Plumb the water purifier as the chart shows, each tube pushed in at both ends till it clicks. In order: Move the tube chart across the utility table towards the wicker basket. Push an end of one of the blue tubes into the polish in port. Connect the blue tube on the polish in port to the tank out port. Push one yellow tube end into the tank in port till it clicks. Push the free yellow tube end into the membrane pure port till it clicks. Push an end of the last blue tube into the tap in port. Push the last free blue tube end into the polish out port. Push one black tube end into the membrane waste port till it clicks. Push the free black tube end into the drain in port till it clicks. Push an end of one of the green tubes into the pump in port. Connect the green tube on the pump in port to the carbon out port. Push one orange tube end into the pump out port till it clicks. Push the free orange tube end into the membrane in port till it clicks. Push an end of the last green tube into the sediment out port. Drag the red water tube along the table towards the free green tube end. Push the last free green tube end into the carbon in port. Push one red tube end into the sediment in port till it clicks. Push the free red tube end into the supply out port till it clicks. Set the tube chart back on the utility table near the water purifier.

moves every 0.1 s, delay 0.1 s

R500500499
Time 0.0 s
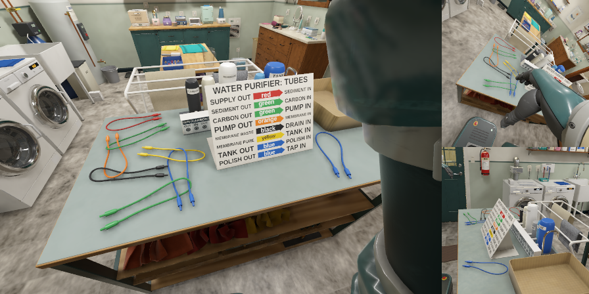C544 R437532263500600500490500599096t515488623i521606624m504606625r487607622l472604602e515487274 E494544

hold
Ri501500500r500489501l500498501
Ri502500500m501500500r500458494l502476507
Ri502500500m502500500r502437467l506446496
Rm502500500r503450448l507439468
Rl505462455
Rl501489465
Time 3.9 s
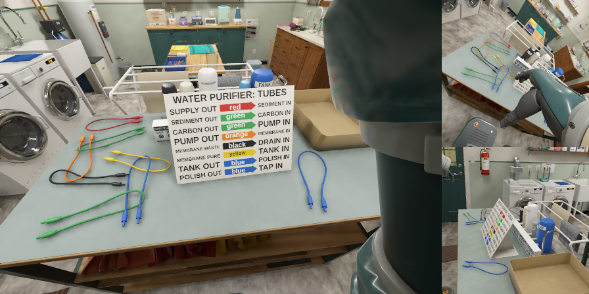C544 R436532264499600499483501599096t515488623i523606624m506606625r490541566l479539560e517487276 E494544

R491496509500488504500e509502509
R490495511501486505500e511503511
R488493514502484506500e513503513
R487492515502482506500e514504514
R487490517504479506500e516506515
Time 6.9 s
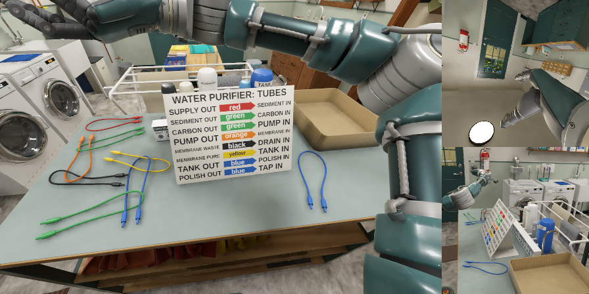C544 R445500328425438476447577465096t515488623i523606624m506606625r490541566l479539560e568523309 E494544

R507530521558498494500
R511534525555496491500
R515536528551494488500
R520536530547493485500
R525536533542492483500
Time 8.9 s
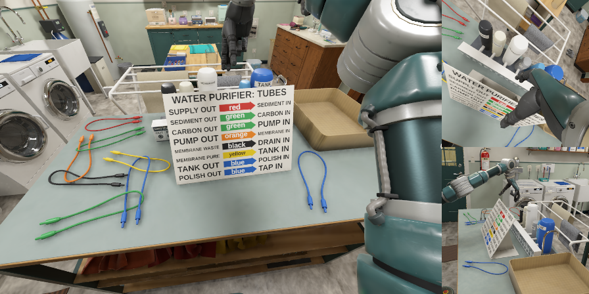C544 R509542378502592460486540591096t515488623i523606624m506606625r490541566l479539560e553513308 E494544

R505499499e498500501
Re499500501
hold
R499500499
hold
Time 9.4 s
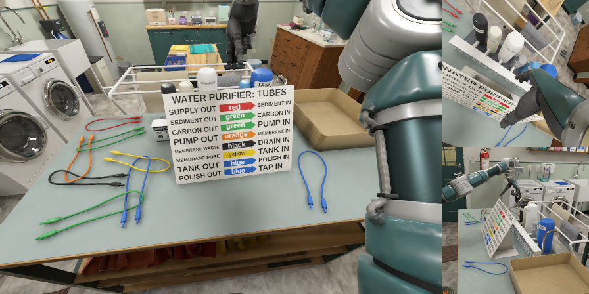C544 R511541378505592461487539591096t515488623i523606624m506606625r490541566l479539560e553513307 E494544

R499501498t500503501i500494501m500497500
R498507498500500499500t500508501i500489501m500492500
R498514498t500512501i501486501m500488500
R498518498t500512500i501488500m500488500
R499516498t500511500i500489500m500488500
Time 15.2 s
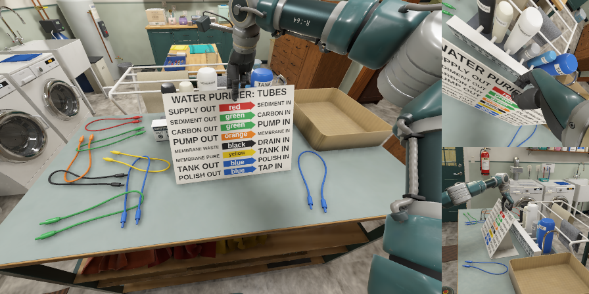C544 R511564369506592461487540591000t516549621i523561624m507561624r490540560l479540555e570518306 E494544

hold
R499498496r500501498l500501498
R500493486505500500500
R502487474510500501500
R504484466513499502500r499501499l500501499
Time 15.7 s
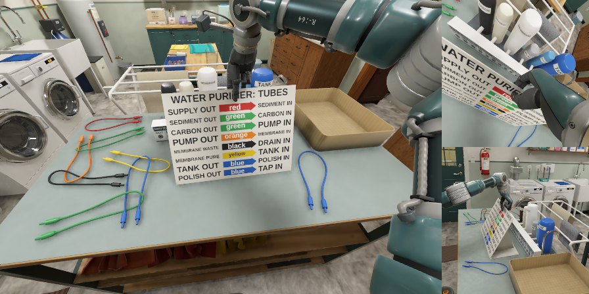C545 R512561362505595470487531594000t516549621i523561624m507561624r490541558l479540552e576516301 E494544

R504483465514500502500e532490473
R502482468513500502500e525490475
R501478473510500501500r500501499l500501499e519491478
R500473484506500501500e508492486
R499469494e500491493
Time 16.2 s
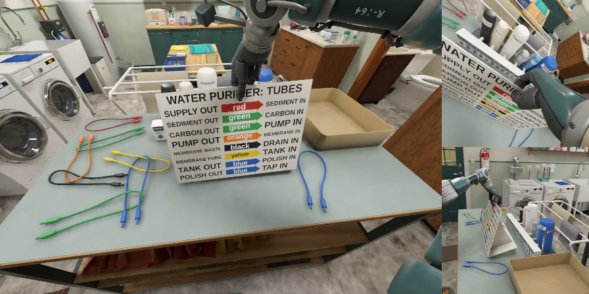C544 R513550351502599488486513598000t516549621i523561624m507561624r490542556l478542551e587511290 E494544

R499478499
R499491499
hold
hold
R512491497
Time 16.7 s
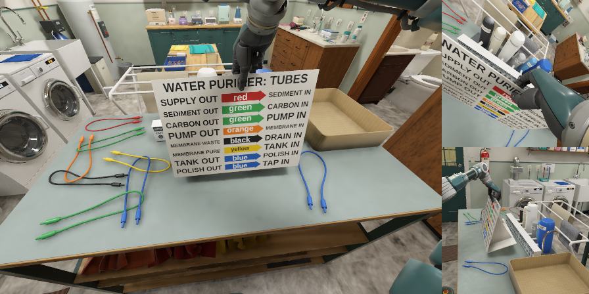C544 R513547351502599487486513598000t516549621i523561624m507560624r490542556l478542551e587510289 E494544

R525482496500499500500
R537474494
R541473494
R537475495
R528480496e511502488
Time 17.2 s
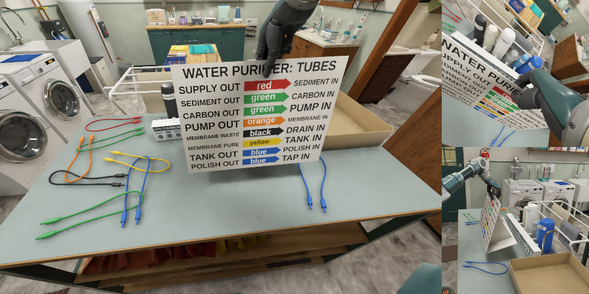C544 R532535349502599487485513598000t516549621i523561624m507560624r490542556l478542551e596512283 E494544

R514488497500499499500e505500492
R504495498
hold
hold
hold
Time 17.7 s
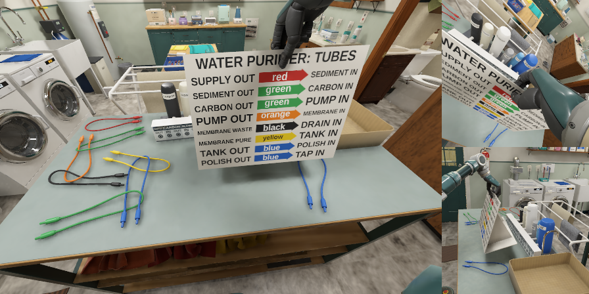C544 R535532349503599487485513598000t516549621i523561624m507560624r490542556l478542551e597512280 E494544

B500496497
B500489491
B501479484
B501471477
Rt504527483r500501499 B501464472
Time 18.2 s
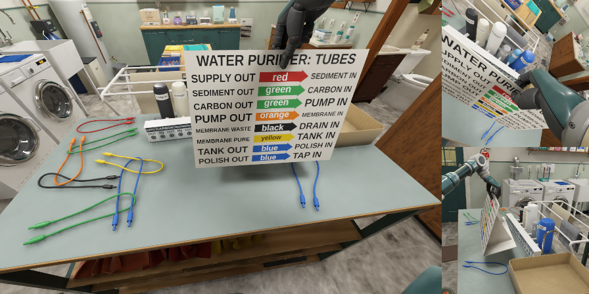C544 R536532349503599487485513598000t516549621i523561624m507560624r490542556l478542551e596512281 E495544

B500459467
B500454464
B500451462
B500450461
B500450460
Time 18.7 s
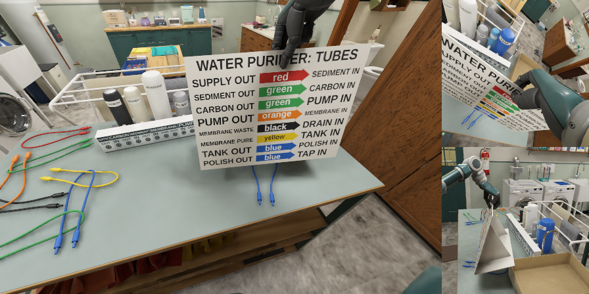C544 R535532349503599487485513598000t517549621i523561624m507560624r490543555l478542551e594512281 E494544

B500451461
B500453463
B500457466
B500463471
B501470476
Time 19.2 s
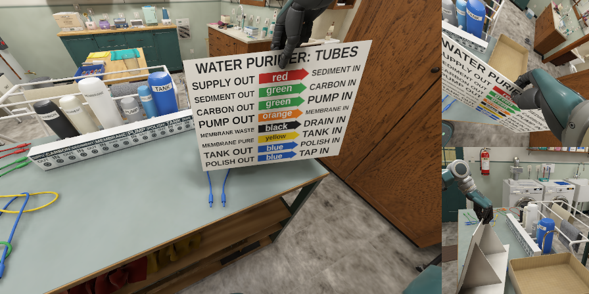C544 R535532349503599487485513598000t517549621i523561624m507560624r490543555l478542551e596512280 E494544

B501478482
B501486488
B500494495
hold
hold
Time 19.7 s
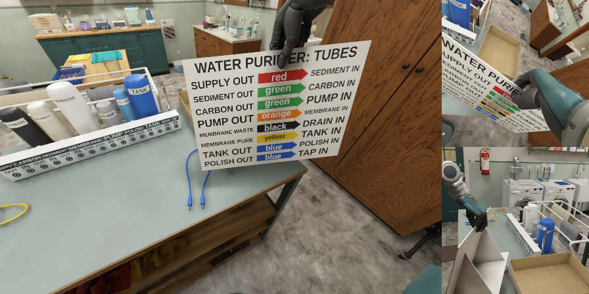C544 R535532349503599487485513598000t517549621i523561624m507560624r490543555l478542551e597511281 E494544

R514499497 B500500500
R531500495
R541504494t503527484m498484491
R539510494
R530522495500501500500
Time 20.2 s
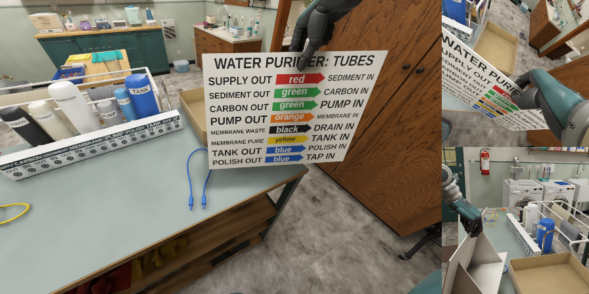C544 R551536347502599487485513598000t516549621i523561624m507560623r490543555l478542551e605519276 E494544

R521532496e521524486
R514535497e517522488
R509532497e514520491
R504528498e510516494
R500524501
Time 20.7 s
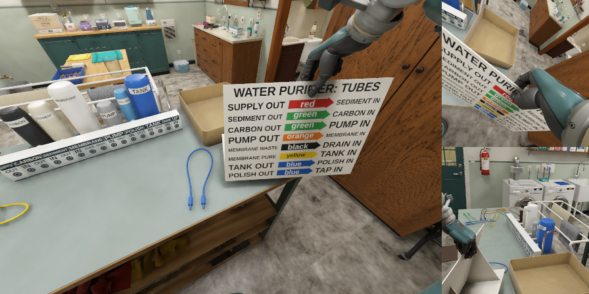C544 R557553347502599487486513598000t516549621i523561624m507560623r490543555l478542551e613529271 E494544

R497519508496500499500
R496514516493500499500
R495510522491500499500
R496508523491500499500
R496508522491500498500
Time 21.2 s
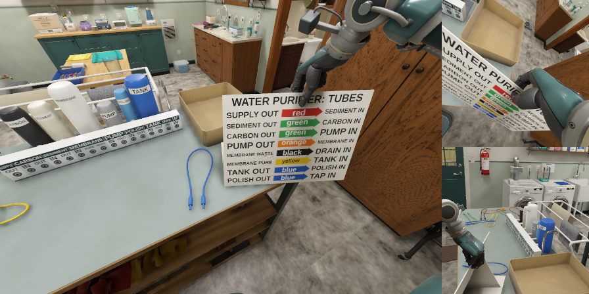C544 R556559355503597475486525596000t516549621i523561624m507560624r490543555l478542551e608527279 E494544

R496508521491500498500
R496508521491500498500
R496508519492500498500
R497505511495500499500
hold
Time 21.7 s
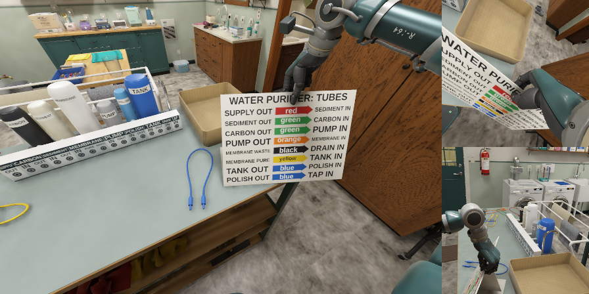C544 R555564364506592461486540591000t516549622i523561624m507560624r490543555l478542551e598525290 E494544

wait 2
Rt501521488i498488495m499488494
Rt500507497i499496499m500496499
Rt500499500i500501500m500501500
Rt500499500i500501500m500501500
R499501498t500499500i500502500m500502500
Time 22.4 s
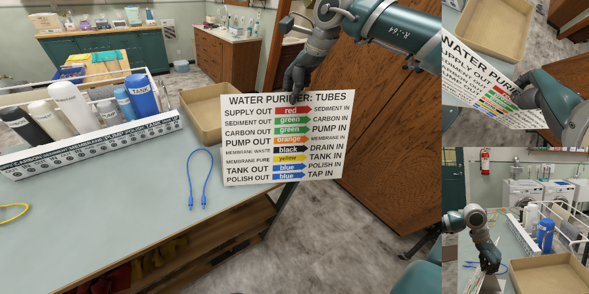C544 R555564364506592461487539591001t516547622i523563625m507562624r490543555l478542551e598525290 E494544

Rt500498500i500502500m500502500
Rt500492500i500506500m500506500r500499501l500499501
R499499499t499478501i500510500m500510500r500497503l501497503
Rt499481502i500508501m500507501r500499505l501498505e498497501
Ri501503501m500503501r500499504l500499503
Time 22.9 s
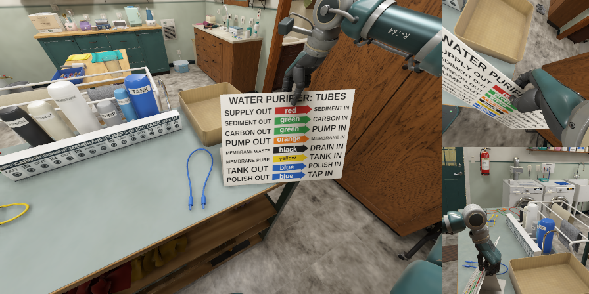C544 R555564364506592461487539591022t515533623i523571625m507570624r490541558l478540553e598524290 E494544

R498497499i501498501m500498501r500500506l500501504
R498490503i500496500l501499504
R498482508t500499500r500500504l501499504
R497475512i500499500
R497473513r500500501
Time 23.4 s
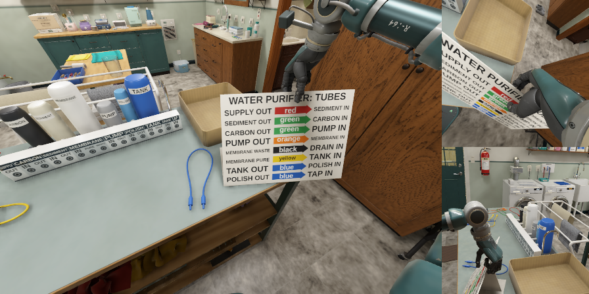C544 R554559367506592461487539591029t515525624i524569625m507569625r490540565l479539559e593522293 E494544

R497474512r500500501
R497480509
R498488505
hold
hold
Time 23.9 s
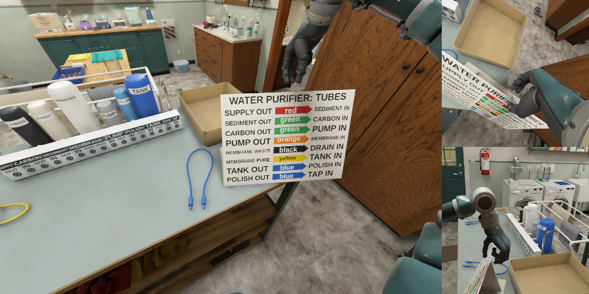C544 R554549372506592461487539591030t515524624i524569626m507569625r490540566l479539559e587519296 E494544

hold
hold
hold
R500499499
hold
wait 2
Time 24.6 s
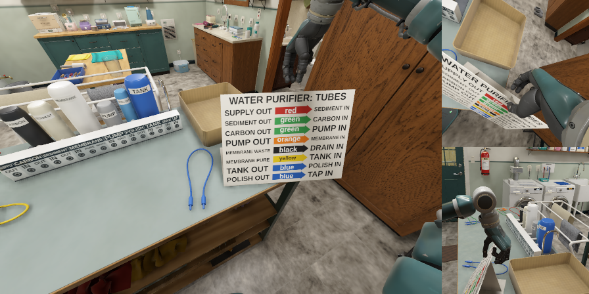C544 R554549372506592461487539591030t515524624i524569626m507569625r490540566l479539559e587519296 E495544

E508500
E532499
E566498
E598498
E616497
E614498
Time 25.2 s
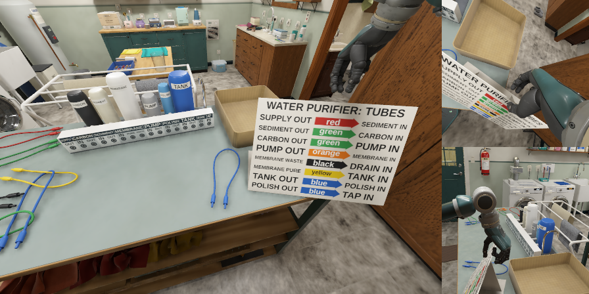C544 R605549340490592462523539589030t515524624i524569626m507569625r490540566l479539559e605519257 E518544

E592498
E558499
hold
hold
hold
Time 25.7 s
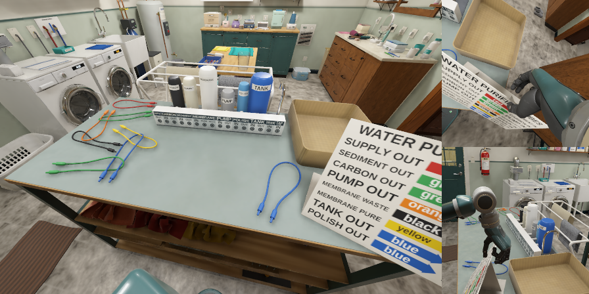C543 R630550309481592466546539580030t515524624i524569626m507569625r490540566l479539559e609519229 E533543

hold
hold
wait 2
B500504507
B500511519
B500520533
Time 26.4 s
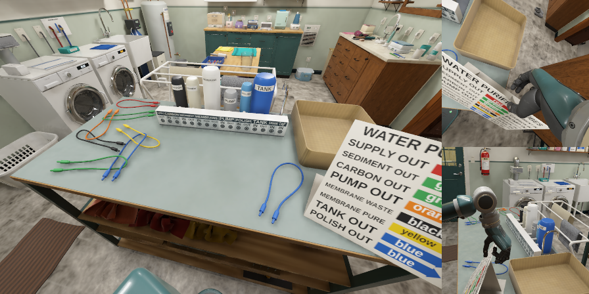C543 R630550309480592466546539580030t515524624i524569626m507569625r490540566l479539559e608519230 E533543

B500527545
B500534555
B499539564
B499543570
B498545576
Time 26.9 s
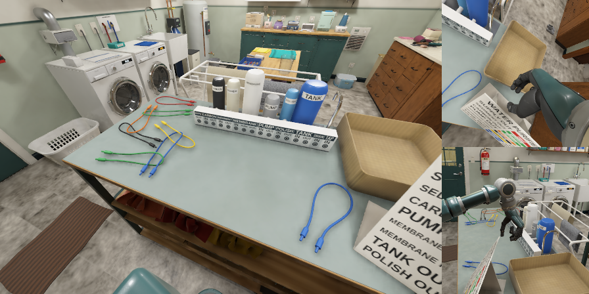C543 R629550309480592466546539580030t515524624i524569626m507569625r490540566l479539559e610519224 E533543

B498547579
B498548580
B498547578
B498545575
B498541569
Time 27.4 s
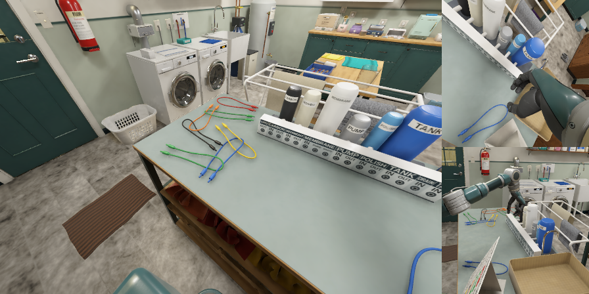C544 R630550309481592466546539580030t515524624i524569626m507569625r490540566l479539559e611519224 E533543

B499537561
B500531552
B500524542
B500517529
B500509516
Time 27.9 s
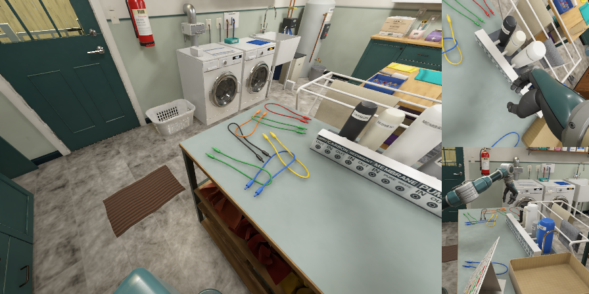C544 R630550309481592466546539580030t515524624i524569626m507569625r490540566l479539559e610519227 E533543

hold
R499499499500500500500
hold
hold
hold
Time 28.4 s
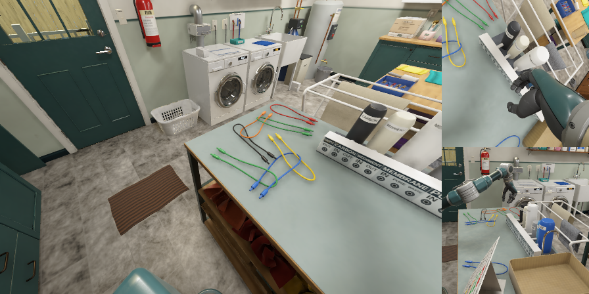C543 R630550309480592466546540580030t515524624i524569626m507569625r490540566l479539559e608519229 E533543

hold
hold
hold
E498500
E486500
E461500
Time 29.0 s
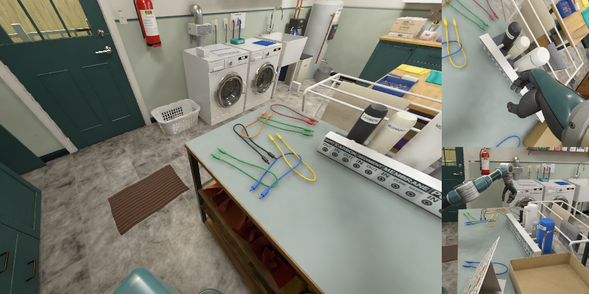C543 R629549310481592466545540580030t515524624i524569626m507569625r490540566l479539559e608519229 E532543

E428499
E396499
E369499
E353499
E348499
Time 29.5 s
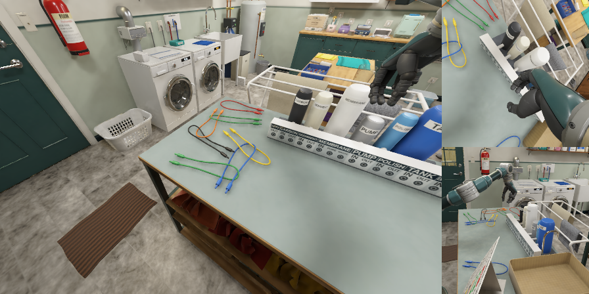C543 R582550358498592461506540592030t515524624i524569626m507569625r490540566l479539559e598519277 E507543

E356499
E376499
E405500
E441500
hold
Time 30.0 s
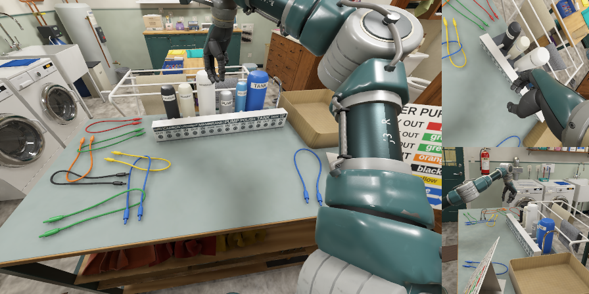C543 R485550381523592468447540575030t515524624i524569626m507569625r490540566l479539559e549519328 E468543

hold
hold
hold
hold
hold
R501505494500507500500
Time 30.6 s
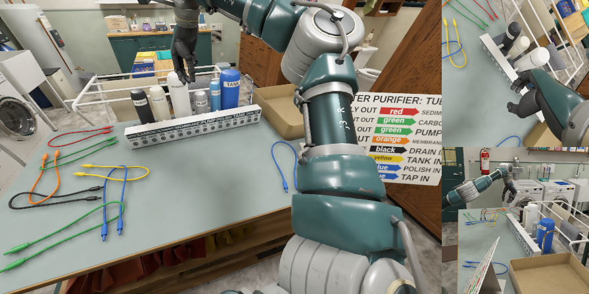C543 R475550380525592469443540572030t515524624i524569626m507569625r490540566l479539559e542519331 E464543

R503511489501514501500
R506517485502522501500
R507520482502527501500
R507522481501530501500
R507522481501531501500
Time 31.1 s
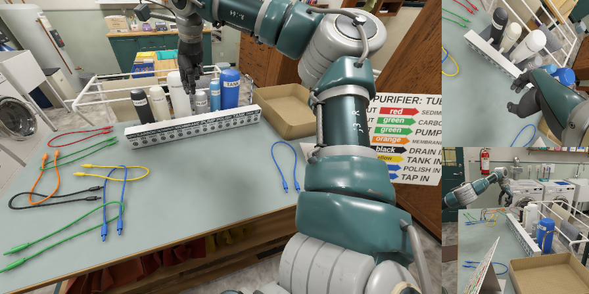C543 R478559373510593465474537589030t515524624i524569626m507569625r490540566l479539559e553521329 E464543

R507520482502532501500e515499495
R506519482502532500500
R506519482502532500500
R507519483502531500500
R507518484502531499500
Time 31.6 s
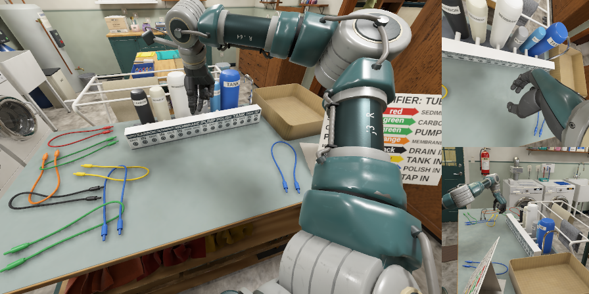C543 R481570364488595470531532589030t515524624i524569626m507569625r490540566l479539559e559521327 E464543

R508517483502532499500
R507516483502532499500e499497499
R508516483502531499500e498496499
R509515484501531498500e496497500
R510515484501531498500e496499501
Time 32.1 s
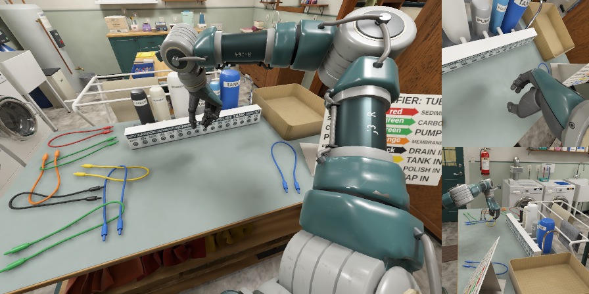C543 R485579356477596484575528559030t515524624i524569626m507569625r490540566l479539559e558519327 E464543

R510514485501531498500e496500501
R511514485501531498500e497500501
R511513485501532498500e497501501
R512513485500532498500e498501501
R512512486500531498500
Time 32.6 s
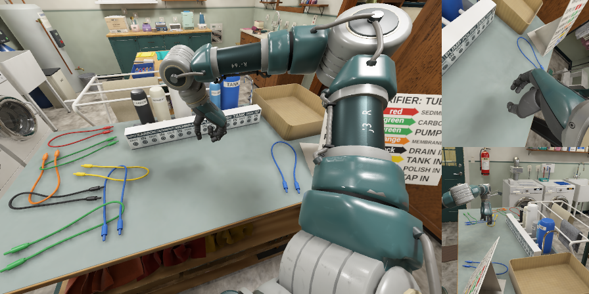C543 R491587350475597500596525509030t515524624i524569626m507569625r490540566l479539559e556519327 E464543

R513511487500531497500
R514511487500531497500
R515510488499531497500
R515509488499531498500
R516509489499531498500e514515502
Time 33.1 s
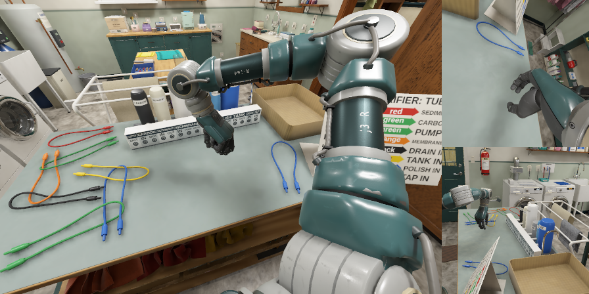C543 R498592345482598511590521461030t515524624i524569626m507569625r490540566l479539559e559521328 E464543

R516508489499531498500e516516501
R517507490499531498500e519519501
R517506490498532498500e522522500
R518507491498532498500e524521497
R518506492498531498500e526524495
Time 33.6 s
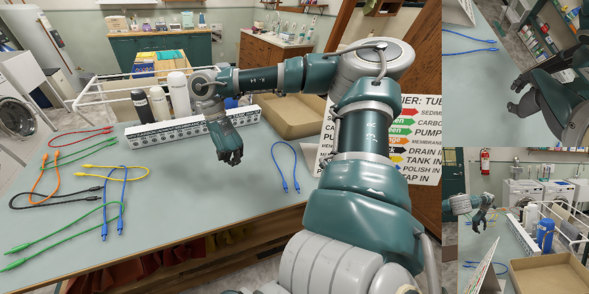C543 R508596341493599516555517418030t515524624i524569626m507569625r490540566l479539559e569531327 E464543

R518506492498531498500e528525493
R519506493498531499500e529529491
R519506494498531499500
R519506494497531499500
R519505494497531500500
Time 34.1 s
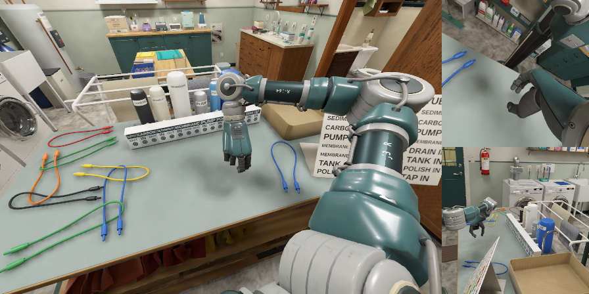C543 R519599337505599512497512401030t515524624i524569626m507569625r490540566l479539559e584544322 E464543

R520505494498531500500
R521506495498531500500
R521506495497531500500
R522505496497531500500
R523505496498531501500
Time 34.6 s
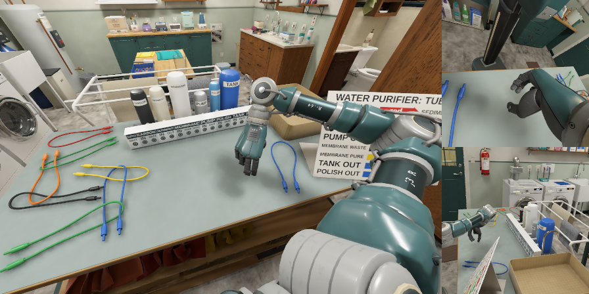C543 R529602336508600504449508414030t515524624i524569626m507569625r490540566l479539559e599560309 E464543

R523506496498531501500
R524506497498531501500
R524506498498530501500
R526505498499530501500
R527505498499531501500e510530459
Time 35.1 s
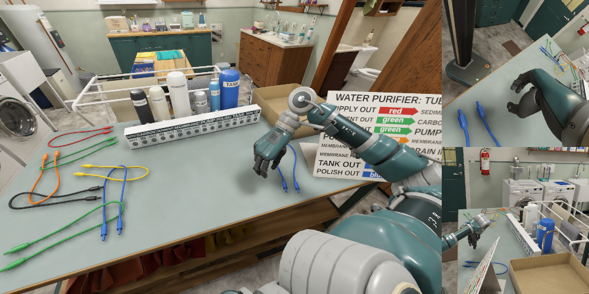C543 R543605335506600497409504460030t515524624i524569626m507569625r490540566l479539559e608576289 E464543

R528506498499531502500e507529458
R529507499499530502500e505526459
R534508499499528502500e503522460
R539508499500524501500e501518463
R538507500500514500500e500511474
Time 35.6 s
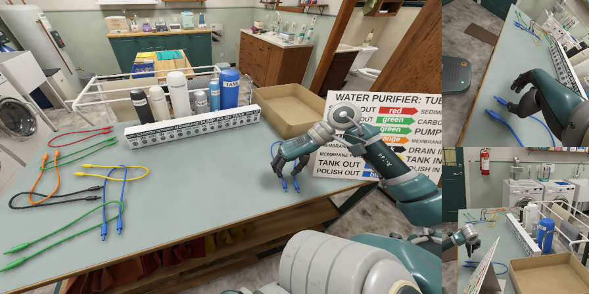C543 R559609335499600494400500505030t515524624i524569626m507569625r490540566l479539559e610589268 E464543

R532507500500505500500e499505486
R518504500
R506501500
hold
hold
hold
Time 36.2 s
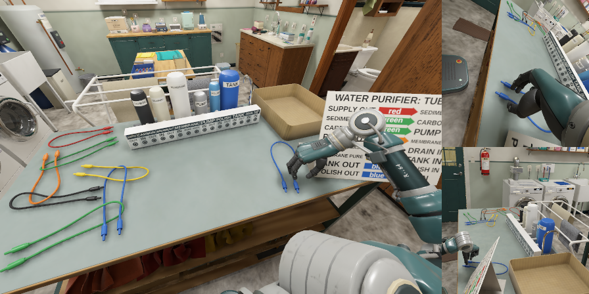C543 R568611335499600494400500510030t515524624i524569626m507569625r490540566l479539559e610591264 E464543

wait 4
R498500500
hold
R498500500
hold
hold
R497509495500498500500t500502501i500496500m500497500
R495518491500497500500t500504501i500494500m500495500
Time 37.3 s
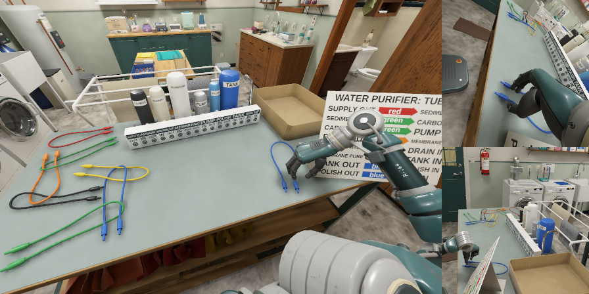C543 R567612334499600494400500509029t515525624i524569626m507568625r490540566l479539559e610591264 E464543

R495521491t500504500i500494500m500495500e498508491
R497519495t500505499i500497499m500498499e497508495
R499516499t501517495i499492497m499492497r500500498l500500499
R499512500t500503499i500498499m500498499r499500500l500501500
R499507499t501510497i499494499m500494498r500500498l500500499
